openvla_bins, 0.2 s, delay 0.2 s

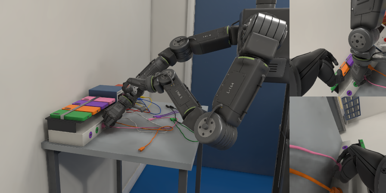R -156 135 1190, -50 80 33, -38 14 -91, 3, tips 15 28 91, 16 50 91, 6 37 60, -9 34 51, -18 33 48. L -74 -1 1115, -62 70 35, 65 71 -29, 6, tips 15 -26 91, 15 -53 92, 5 -36 62, -8 -34 55, -18 -33 50. Base. Camera 1255, 1 -97 -24

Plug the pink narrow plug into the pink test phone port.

137 114 122 128 128 128 21 128 128 128 128 127 128 128 128 128 128 128 129 128 128 128 128 128 128 128 128 128 21 128 128 128 128 128 128 128 128 128 128 128 128 128 128 128 128 128 128
